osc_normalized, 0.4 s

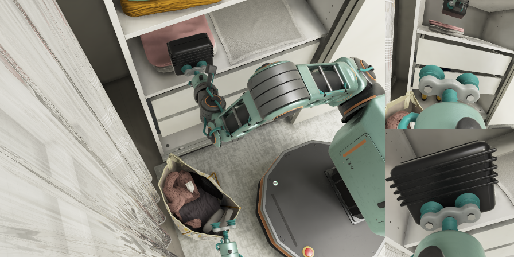R 411 -466 871, -8 -96 -28, -100 8 -2, 0. L 494 -26 710, -19 -98 8, -98 19 -2, 40. Camera 598 89 1765, -11 -38 -92, -93 36 -3

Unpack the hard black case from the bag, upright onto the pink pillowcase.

[-0.025, -0.486, -0.102, -0.334, 0.047, 0.023, 1.00, 0.001, -0.030, -0.008, 0.014, 0.000, 0.000, -1.00]
